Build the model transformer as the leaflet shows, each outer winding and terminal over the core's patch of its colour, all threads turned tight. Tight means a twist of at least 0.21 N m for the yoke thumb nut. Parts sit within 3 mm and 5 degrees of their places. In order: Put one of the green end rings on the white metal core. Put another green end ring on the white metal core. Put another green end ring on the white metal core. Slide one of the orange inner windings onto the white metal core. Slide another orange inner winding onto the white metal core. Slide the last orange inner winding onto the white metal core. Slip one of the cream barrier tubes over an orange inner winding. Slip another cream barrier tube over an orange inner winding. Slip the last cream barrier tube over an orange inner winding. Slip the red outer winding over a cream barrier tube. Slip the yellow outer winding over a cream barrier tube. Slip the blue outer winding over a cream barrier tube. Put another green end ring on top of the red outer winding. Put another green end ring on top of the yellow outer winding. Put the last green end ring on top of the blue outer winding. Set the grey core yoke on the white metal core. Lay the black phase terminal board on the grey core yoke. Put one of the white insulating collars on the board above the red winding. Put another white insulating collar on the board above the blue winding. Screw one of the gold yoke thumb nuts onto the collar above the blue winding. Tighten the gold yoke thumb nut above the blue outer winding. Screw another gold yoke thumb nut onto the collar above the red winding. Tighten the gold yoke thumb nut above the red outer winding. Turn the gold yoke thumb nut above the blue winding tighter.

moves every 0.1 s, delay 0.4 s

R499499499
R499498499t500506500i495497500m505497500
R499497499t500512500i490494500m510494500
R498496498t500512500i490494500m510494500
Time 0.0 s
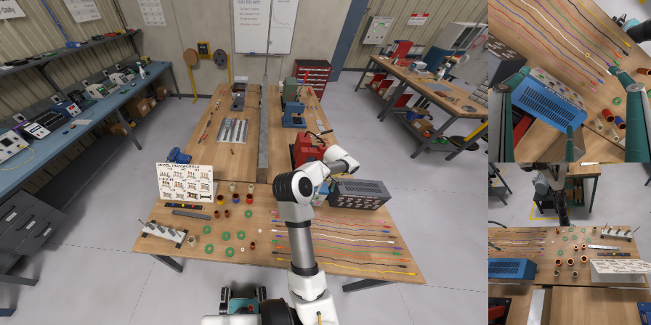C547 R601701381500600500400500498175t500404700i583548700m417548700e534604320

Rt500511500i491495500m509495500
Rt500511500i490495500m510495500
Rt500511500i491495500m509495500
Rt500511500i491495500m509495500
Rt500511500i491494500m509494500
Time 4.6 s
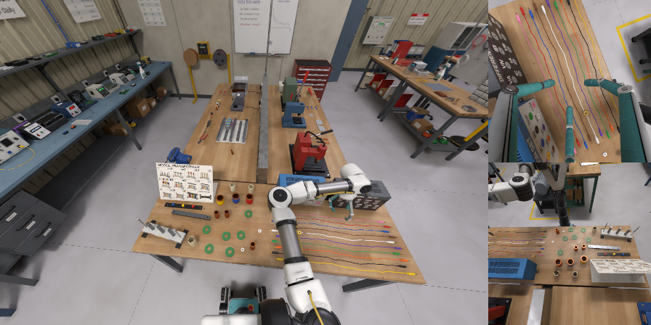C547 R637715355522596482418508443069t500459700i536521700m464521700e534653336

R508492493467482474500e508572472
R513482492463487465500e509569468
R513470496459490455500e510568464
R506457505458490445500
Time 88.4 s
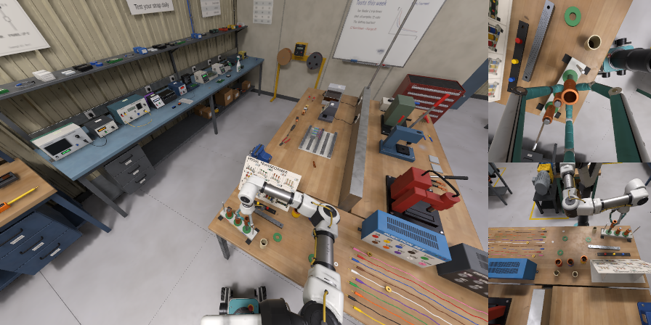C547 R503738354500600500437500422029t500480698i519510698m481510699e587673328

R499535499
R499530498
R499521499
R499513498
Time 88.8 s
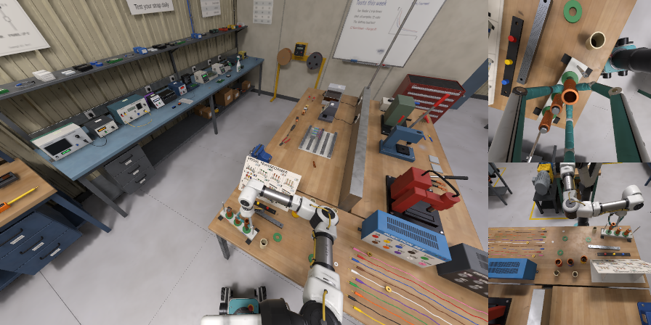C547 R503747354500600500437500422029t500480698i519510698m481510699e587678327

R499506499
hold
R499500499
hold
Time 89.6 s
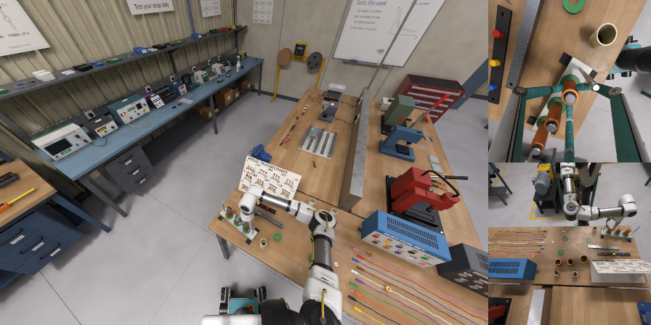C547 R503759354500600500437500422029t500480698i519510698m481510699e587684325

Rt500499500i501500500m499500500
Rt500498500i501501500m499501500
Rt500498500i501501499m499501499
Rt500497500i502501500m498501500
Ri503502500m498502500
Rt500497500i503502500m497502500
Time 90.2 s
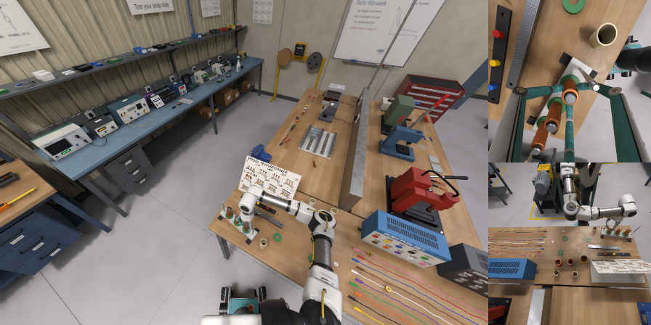C547 R503759354500600500437500422031t500479698i520511699m480511700e587684325

Rt500497501i502502500m497502500
Rt500497501i501502500
R499496499t500496501i502502500m498502500
R499491499
R500480498m499501500
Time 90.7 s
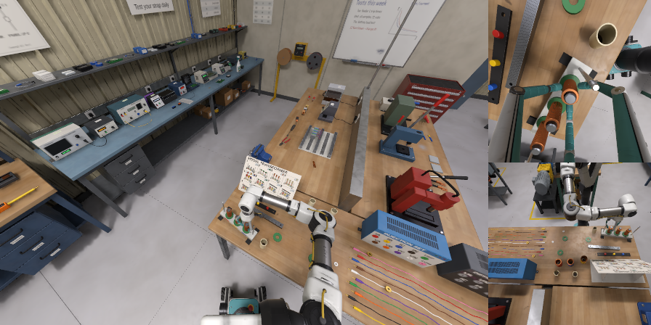C547 R503759354500600500437500422040t500475698i524513699m476513699e587684325

R501467497
R505455494t500495500i504502500m496502500
R511448489
R519451482
R528460474
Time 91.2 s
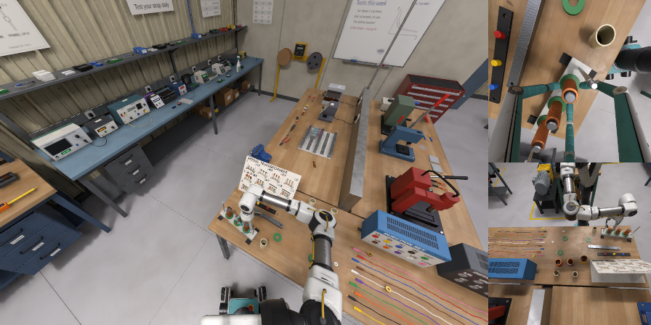C547 R503757354500600500437500422047t500470699i526515699m474515699e587683326

R535478468
R540498464
R540517464
R538533466e542510466
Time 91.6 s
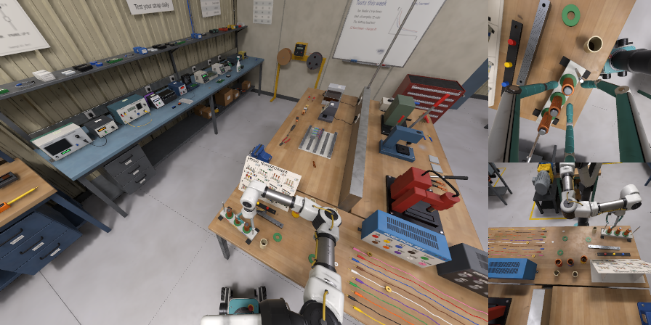C547 R506743351500600501437500422055t500466699i529517699m470517699e591676325

R533542470
R527545475
R519539481
R512529487
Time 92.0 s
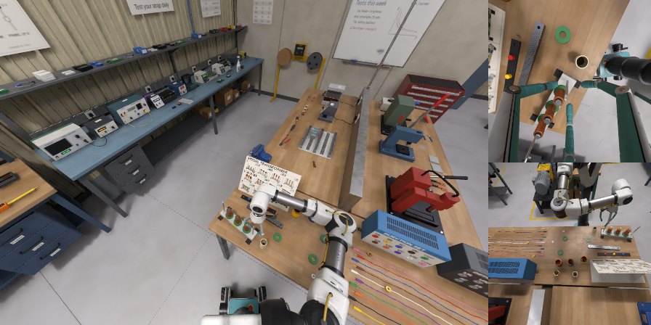C547 R519741340500600501437500422056t500465699i530517699m470517699e606676316

R506519492
hold
R500504498500501500500
hold
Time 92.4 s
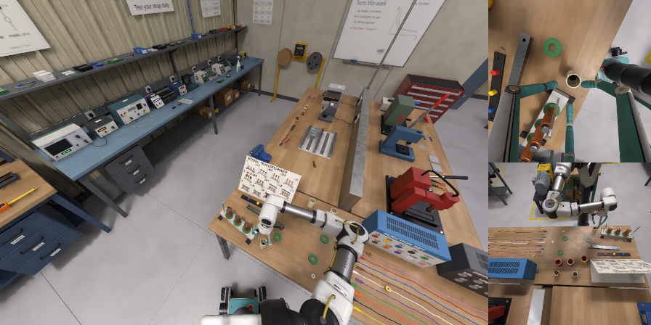C547 R527754333500600500437500422056t500465699i530517699m470517699e612680308

hold
hold
R499502499
R499507499
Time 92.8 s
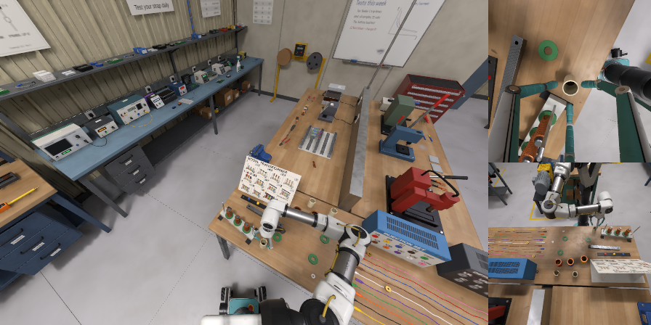C547 R529758332500600500437500422056t500465699i530517699m470517699e613681307

R499516499
R499523499
R499527498
R499526498
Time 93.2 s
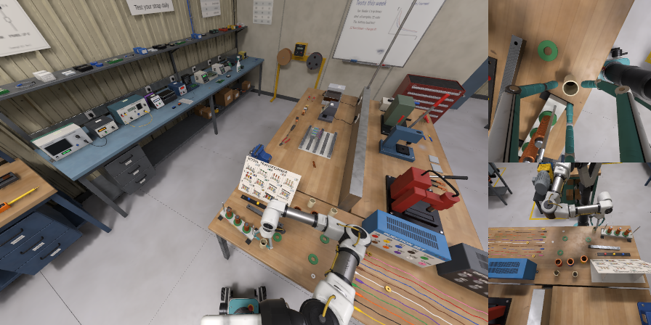C547 R529759332500600500437500423056t500465699i530517699m470517699e613682307

R499520499
R499513499
hold
hold
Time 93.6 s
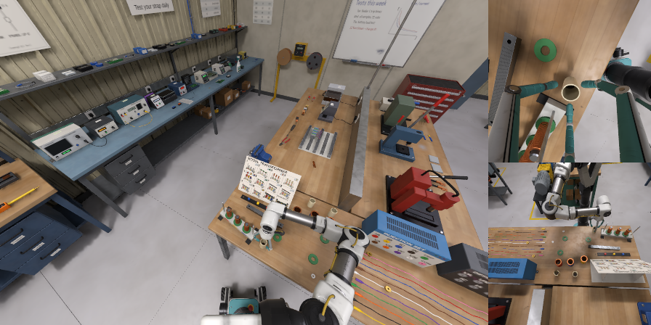C547 R529766332500600500437500423056t500465699i530517699m470517699e613684306

hold
R499500499t500502500i498499500m502499500
Rt500508500i493496500m507496500
Rt500512500i490495500m510494500
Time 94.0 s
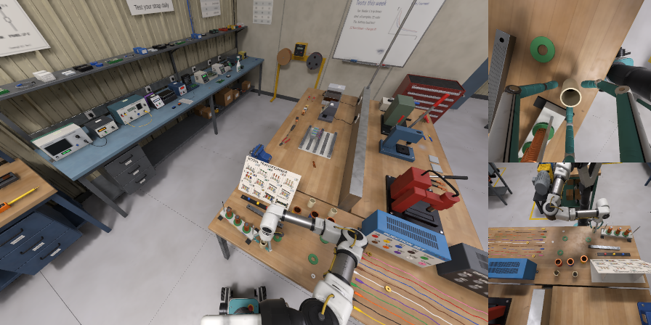C547 R529770332500600500437500423056t500465699i530517699m470517699e613687306

Rt500501500i500500501m501499500
Rt500503499i495497499m506497498
Rt500507497i489494496m512494496
Rt500515496i481489494m519489494
hold
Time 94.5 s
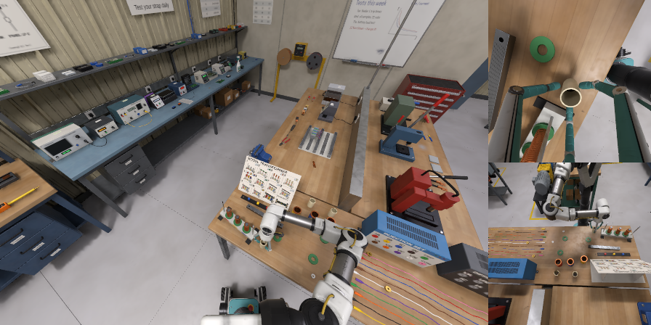C547 R529770332500600500437500423039t500475699i523513699m477513700e613687306

Rm516491495
hold
hold
R498496499
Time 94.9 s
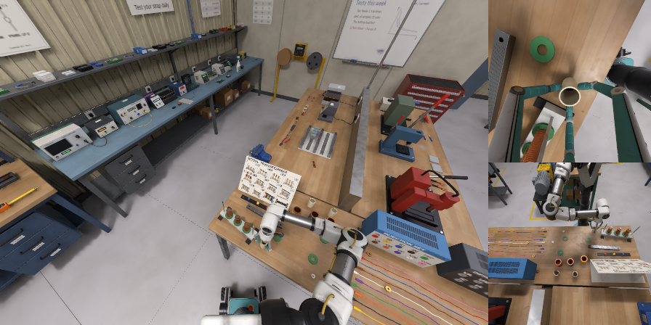C547 R529770332500600500437500423036t500476698i522513699m479512698e613687306

R498493499
R498483500
R497472501
R494458503e501481507
R491446505
R487438508
R484434510
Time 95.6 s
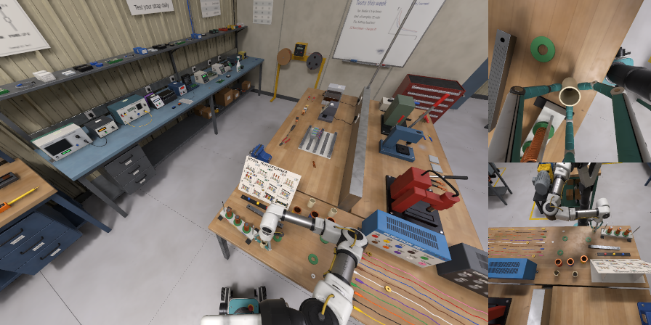C547 R529769332500600500437500423036t500476698i522512699m479512698e613686306

R483433512
R482433513
R480435514
R478439516
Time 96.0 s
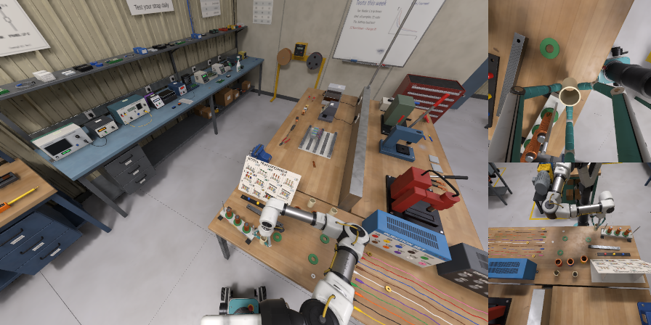C547 R526754334500600500437500423036t500476698i522512699m479512698e611680309

R472450520e472474523
R466464526
R458481532
R452495537
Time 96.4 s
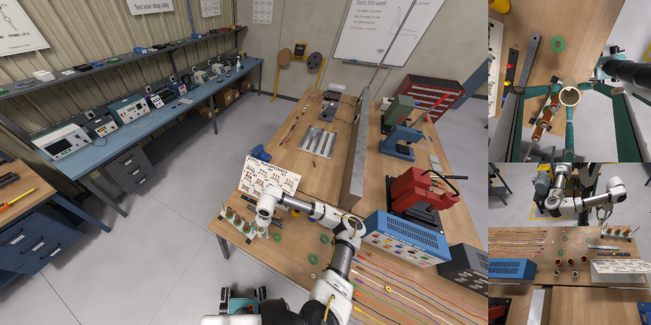C547 R521733338500600500437500423036t500476698i522512699m479512698e606672316

R449505541
R447512542
R447516542
R447518542
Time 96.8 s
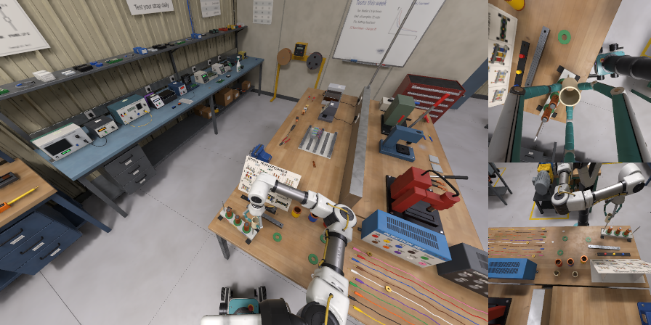C547 R510720347500600500437500423036t500476698i522512699m479512698e592665326

R448520541
R449520540m517492495
R454519536
R460518531
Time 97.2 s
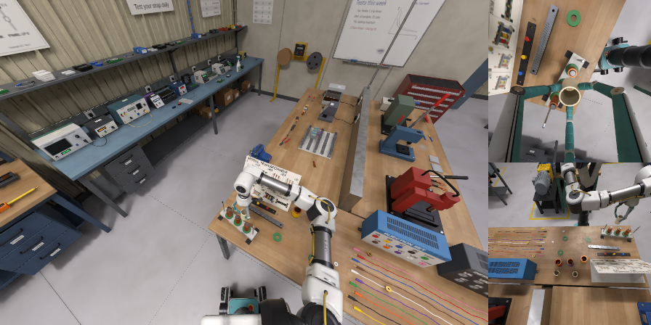C547 R496723359500600499437499423036t500476698i522512699m479512698e579665332

R471515522
R481512514
hold
R495503502
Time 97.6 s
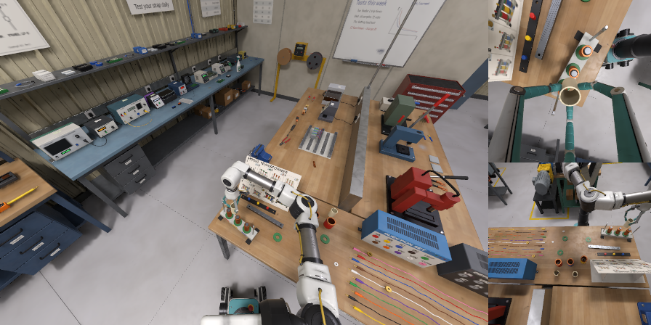C547 R481730372500600499437499423036t500476698i522512699m480512698e561667336

R498500500
hold
hold
R499501499
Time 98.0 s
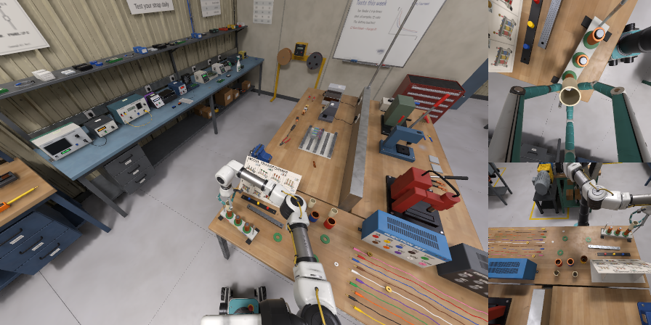C547 R474734378500600500437500423036t500476698i522512699m480512698e553668337

R498503499
R498508498
R497513498
R498517498
R498520498
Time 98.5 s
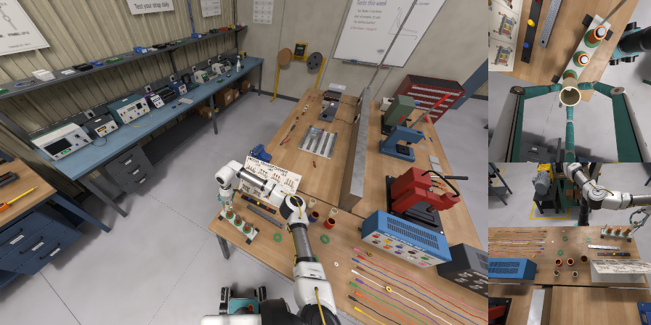C547 R474735378500600500437500423036t500476698i522512699m480512698e552668337

R498523498
R498527498
R498532499t500511498m516490495
R499536499
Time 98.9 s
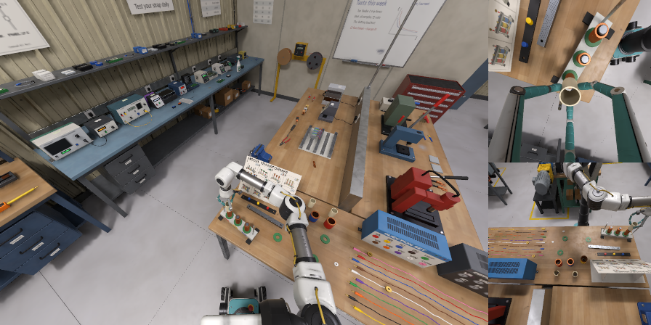C547 R473739378500600500437500423036t500476698i522512699m480512698e552671336

R499535499
R499531499
R499523499
R499514499
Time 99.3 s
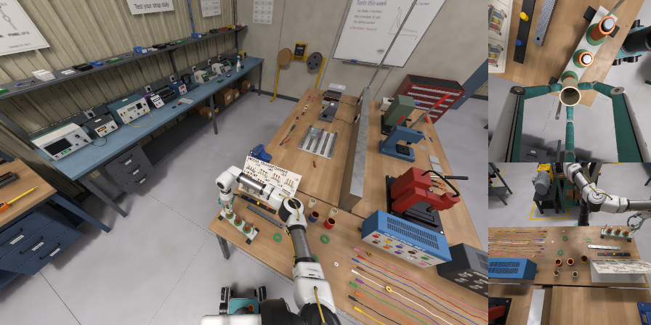C547 R473748378500600500437500423036t500476698i522512699m480512698e551675336

R499507499
hold
hold
hold
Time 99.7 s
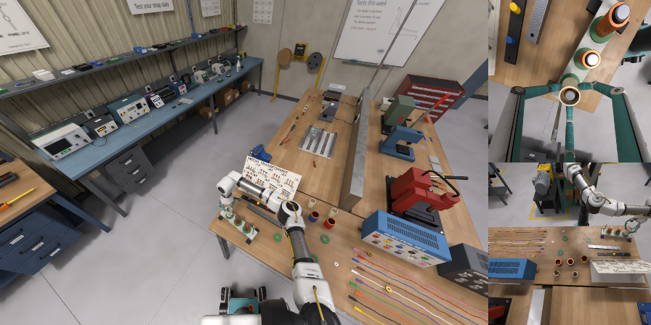C547 R473757378500600500437500423036t500476699i522512699m479512698e551679335

Rt500509498i487493497m512493497
R499499498t500503499i496498499m504498499
Rt500499500i501500500m499500500
Ri501500500m499500500
R499499499t500498500i501501500m499501500
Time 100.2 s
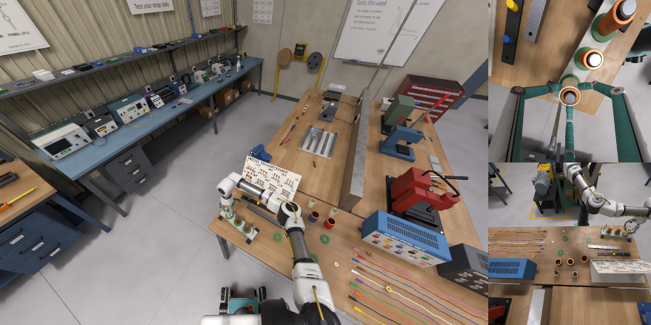C547 R473759378500600500437500423036t500476699i522512699m479512698e551680335

Rt500498500i502501500m498501500
Rt500496500i503502500m497502500
Rm497502500
Rt500497500m497502500
Ri501501500
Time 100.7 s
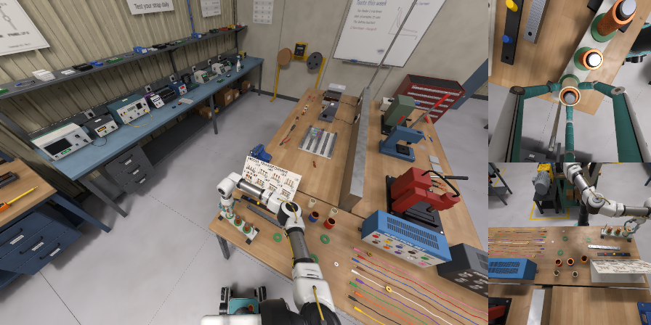C547 R473759378500600500437500423041t500473699i524514699m477513699e551680335

R499498499t500497500i503502500m497502500
R499493499t500497500m497502500
R500486499
R504474499
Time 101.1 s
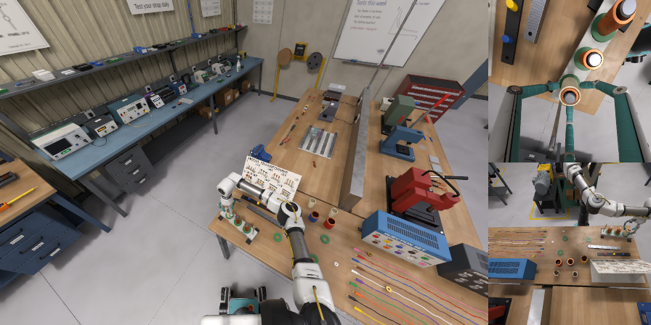C547 R473759378500600500437500423049t500469699i527516699m473515699e551680335

R509464500
R520459502
R532461505
R546470507
R558480509
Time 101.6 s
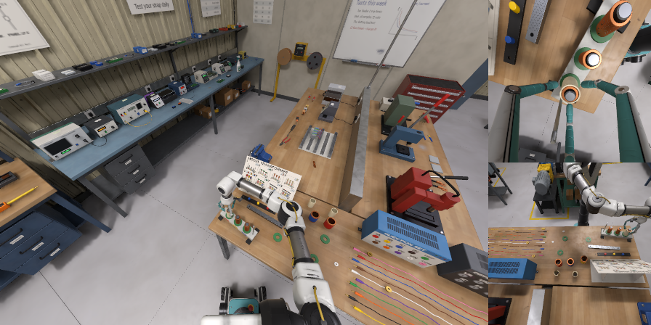C547 R474754378500600500437500423055t500466699i529517699m470517699e553677335

R565489510
R569495510
R570498510
R571499510
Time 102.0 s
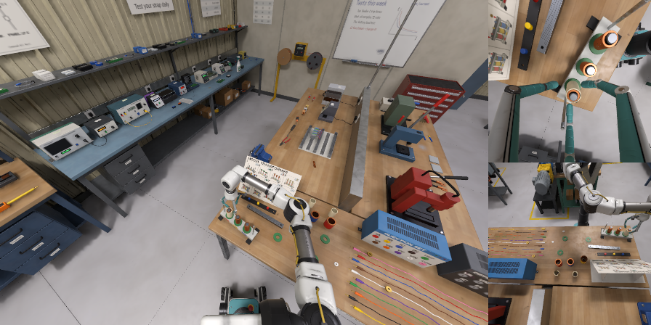C547 R484743380500600500437500423055t500466699i529517699m470517699e564672335

R571499511
R571498511
R571498511
R571498511
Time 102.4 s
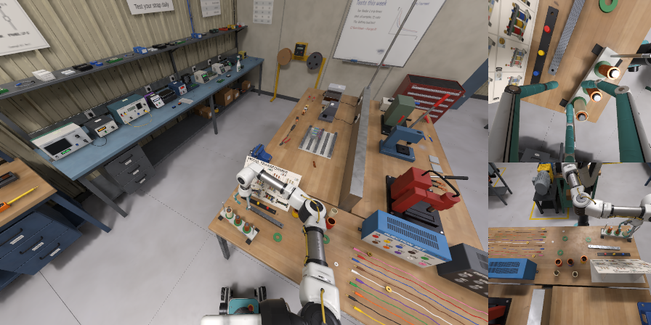C547 R503742383500600500437500423055t500466699i529517699m470517699e576671332

R571498511
R571498511
R571499511
R571499511
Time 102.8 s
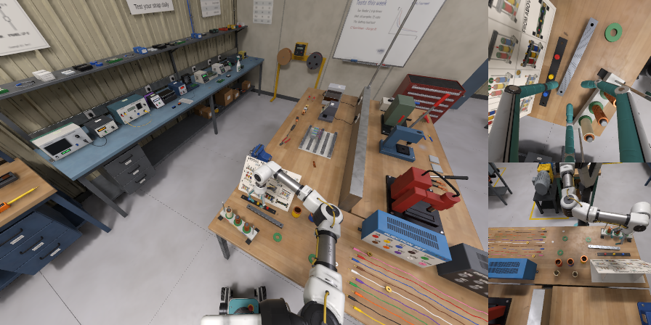C547 R525742387500600500437500423055t500466699i529517699m470517699e590671326

R571499510
R571499510
R571500510
R571502511
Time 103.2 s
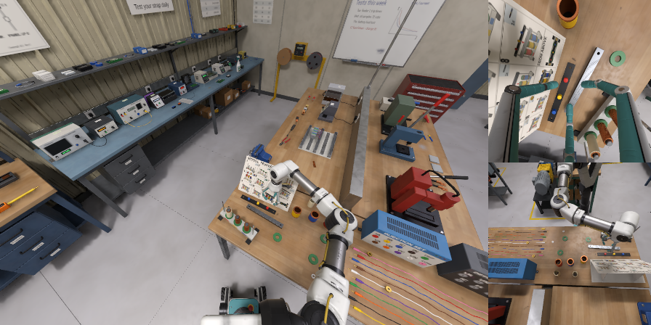C547 R547742391499600500437500423055t500466699i529517699m470517699e601670320

R570507511
R569511511
R568516510
R568518510
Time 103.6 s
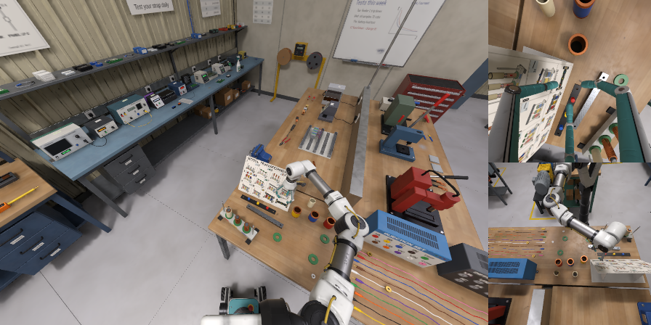C547 R570742395499600500437499423055t500466699i529517699m470517699e609669314

R567521510
R565522509
R558522508
R548520506
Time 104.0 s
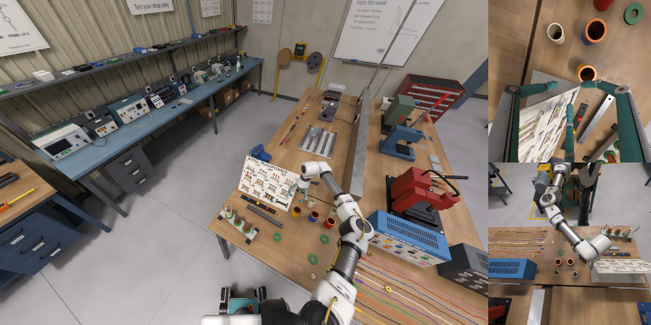C547 R592745399499600500437499423055t500466699i529517699m470517699e611669311

R533517503
R520513501
hold
R503503499
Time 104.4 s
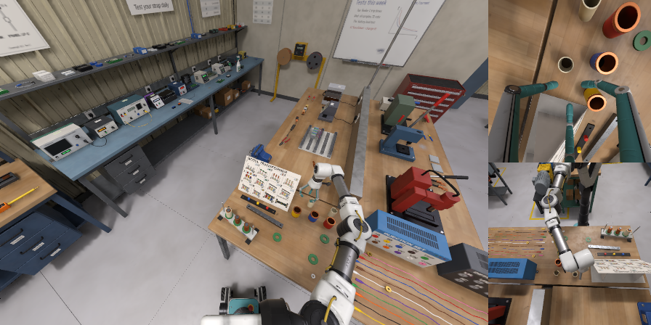C547 R614753403499600500437499423055t500466699i529517699m470517699e608672314

R500500498
hold
hold
hold
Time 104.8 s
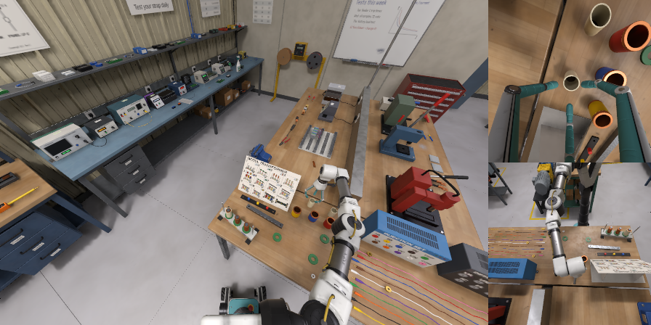C547 R621757404499600500437499423055t500466699i529517699m470517699e606673315

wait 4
R500499496
R501501496
R503506495
R504512495
R504518495
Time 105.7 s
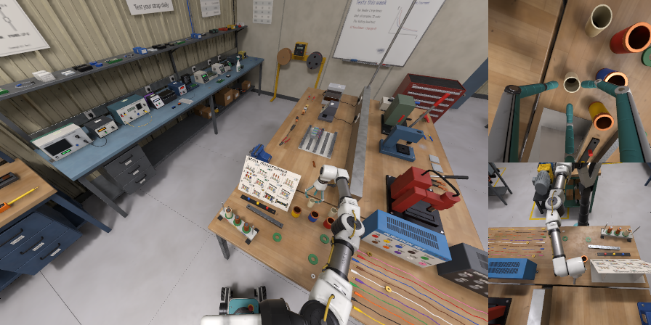C547 R622758404500600500437500423055t500466699i529517699m470517699e606673315

R502523495
R500523496
R499520497
R498513498
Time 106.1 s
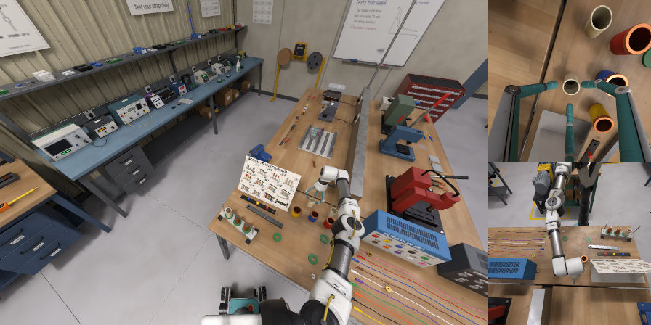C547 R623760403500600500437500423055t500466699i529517699m470517699e606674315

R499508497
hold
hold
hold
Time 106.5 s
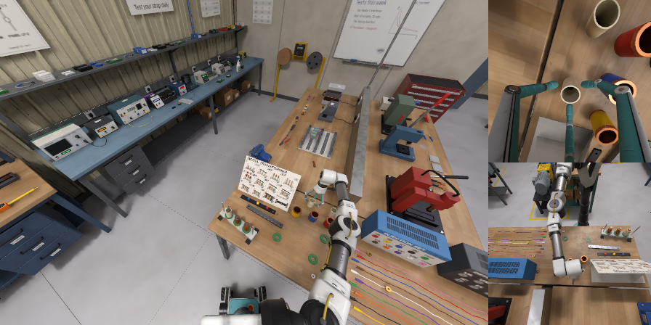C547 R624768403500600500437500423055t500466699i529517699m470517699e603678316

R498498498t500502500i498499500m502499500
Rt500507500i493496500m506496500
Rt500511500i490494500m510494500
Rt500501500i499500500m501500500
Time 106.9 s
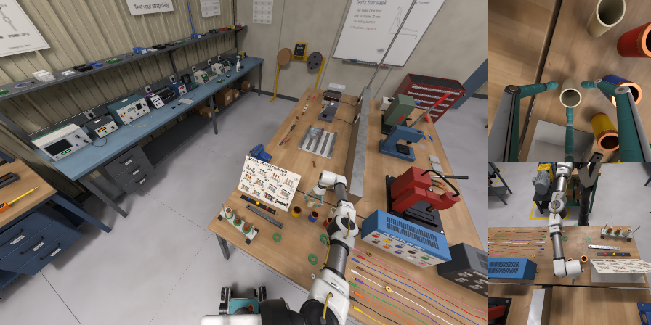C547 R624770403500600500437500423055t500466699i529517699m470517699e603679316

Rt500502500i495497499m505497499
Rt500506498i489494497m511494497
Rt500514497i482489495m518490495
Rt500512497i483491495
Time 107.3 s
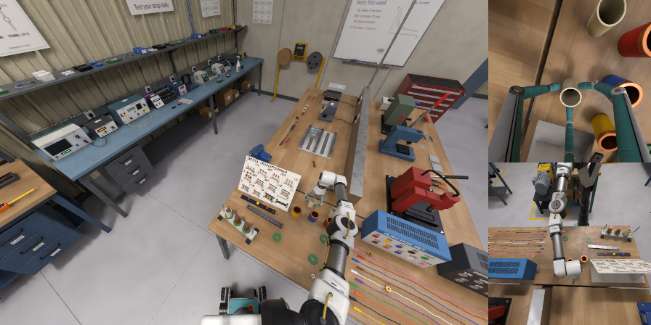C547 R624770403500600500437500423040t500475699i523513699m476513699e602679316

hold
hold
hold
Ri483492495
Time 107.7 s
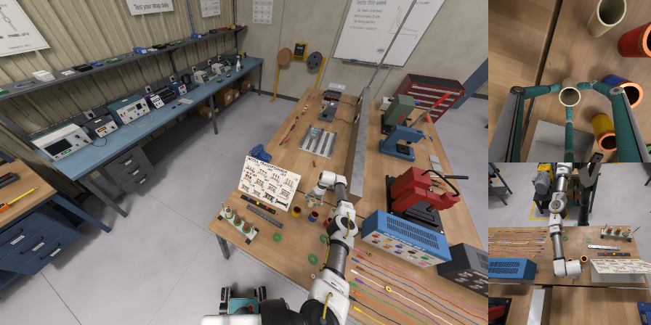C547 R624770403500600500437500423036t500476698i521511699m478512699e602679316

R498497496
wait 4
R498495497
R497492497
R492484496
